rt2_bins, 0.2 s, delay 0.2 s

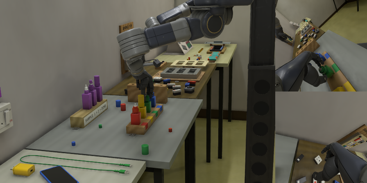R 539 -371 171, 0 0 -100, 88 -48 0, 47, tips 15 4 124, 15 89 125, 6 43 74, -10 40 66, -22 39 60. L 368 42 101, 0 2 -100, 10 99 2, 36, tips 15 -22 124, 24 -72 125, 7 -72 126, -10 -40 66, -21 -39 59. Base. Camera -116 1641 576, 30 -92 -26, -95 -30 -4

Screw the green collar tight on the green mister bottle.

0 128 128 128 128 128 128 131 128 128 128 128 128 128 128 128 128 128 128 128 128 128 128 127 128 128 129 128 176 161 128 128 128 128 128 128 128 128 128 128 128 128 128 128 128 128 128 128
